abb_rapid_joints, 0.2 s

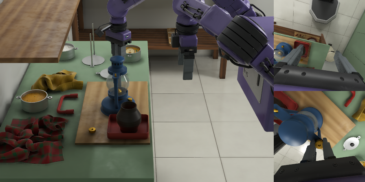R joints 142 7 -15 87 22 -65 134, 546 -380 202, 0 0 -100, 70 -71 0, 23. L joints 135 18 78 108 102 99 -128, 343 -18 332, 0 0 -100, 0 100 0, 94. Torso joints 732. Base. Camera 569 1257 972, -5 -87 -49, -100 6 0
T_ROB_R: MoveAbsJ [142.4,6.8,-15.0,86.8,22.1,-64.5,134.3], vmax, fine, tool0;
T_ROB_R: g_MoveTo 23.2;
T_ROB_L: MoveAbsJ [135.2,18.4,78.3,107.8,101.8,99.0,-128.4], vmax, fine, tool0;
T_ROB_L: g_MoveTo 94.0;
Set_torso [731.9];
Set_base [0.0,0.0,0.0];

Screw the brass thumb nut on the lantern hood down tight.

T_ROB_R: MoveAbsJ [142.5,6.7,-15.0,87.1,22.1,-64.3,134.3], vmax, fine, tool0;
T_ROB_R: g_MoveTo 38.2;
Set_base [-0.2,0.0,0.0];
